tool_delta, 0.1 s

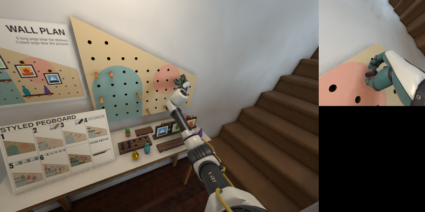R 148 265 775, -39 0 92, 92 0 39, 26, tips 15 26 124, 24 67 125, 6 68 125, -10 40 60, -22 40 54. Base. Head -40 26. Camera 647, 4 52 85, 100 -8 0

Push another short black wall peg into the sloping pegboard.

R500500491500500500499t500501500i500500500m501501500r500500502l501498503 B500500500
